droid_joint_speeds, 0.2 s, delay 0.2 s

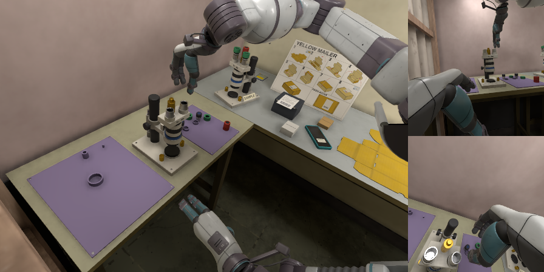R joints 130 57 -95 123 61 -94 97, 682 -245 268, 0 1 -100, 85 -53 0, 42, tips 21 27 154, 34 89 155, 9 89 154. L joints 1 12 -12 141 28 -42 9, 458 18 31, 32 -60 -73, -89 9 -46, 119, tips 21 14 152, 30 -130 154, 6 -130 154. Torso joints 420. Base. Camera 402 366 636, 22 -72 -65, -91 -39 13

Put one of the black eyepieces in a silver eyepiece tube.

[-0.26, 0.28, -0.05, -0.16, -0.12, 0.79, -0.87, 0.65, 0.000, 0.000, 0.000, 0.000, 0.000, 0.000, 0.000, 0.000, 0.000, 0.00, 0.00, 0.00, 0.00, 0.00, 0.00, 0.00, 0.00, 0.000, 0.000, 0.000, 0.000, 0.000, 0.000, 0.000, 0.000, 0.000, 0.000, 0.000, 0.000, 0.00]
